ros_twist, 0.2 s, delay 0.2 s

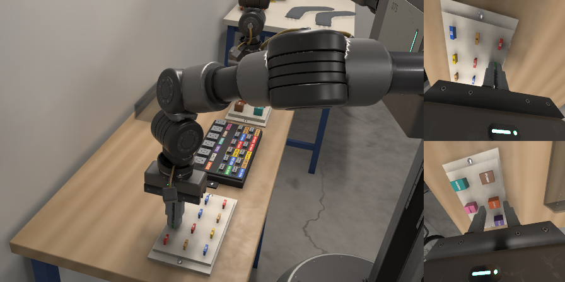R 429 -288 66, 0 0 -100, 96 -27 0, 38. L 595 281 31, 0 0 -100, 96 -27 0, 4. Camera 551 938 639, -2 -85 -53, -100 -1 7

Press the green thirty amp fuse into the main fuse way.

right_twist: {linear: {x: 0.000, y: 0.000, z: 0.000}, angular: {x: 0.00, y: 0.00, z: 0.00}}
right_gripper: {position: 0.038}
left_twist: {linear: {x: -0.050, y: -0.094, z: 0.084}, angular: {x: 0.00, y: 0.00, z: 0.00}}
left_gripper: {position: 0.000}
